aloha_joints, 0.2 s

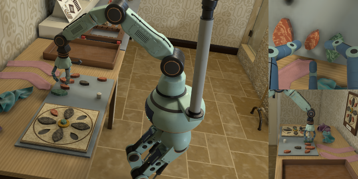R joints 24 43 82 5 48 -84, 519 -239 73, 1 0 -100, 53 85 0, 53, tips 0 -35 147, 29 17 147, -30 17 146. Torso joints 271. Base. Camera 503 1180 921, -24 -81 -53, -97 21 12
[0.417, 0.747, 1.423, 0.079, 0.838, -1.474, 0.37, 0.000, -0.035, 0.147, 0.029, 0.017, 0.147, -0.030, 0.017, 0.146, 0.271, 0.000, 0.000, 0.000]

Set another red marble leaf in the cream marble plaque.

[0.416, 0.773, 1.419, 0.075, 0.825, -1.471, 0.38, 0.000, -0.035, 0.147, 0.029, 0.017, 0.146, -0.030, 0.017, 0.146, 0.271, 0.000, 0.000, 0.000]
